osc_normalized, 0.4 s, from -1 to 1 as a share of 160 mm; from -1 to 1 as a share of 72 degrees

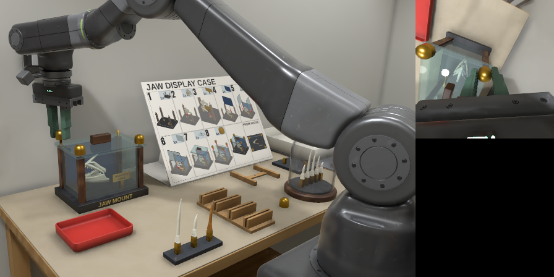R 771 171 162, 0 -1 -100, 90 44 0, 24. Base. Camera -178 545 436, 72 -64 -27, -66 -75 4

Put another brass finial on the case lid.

[0.001, -0.004, -0.045, 0.000, 0.000, 0.000, 0.71, 0.000, 0.000, 0.000]
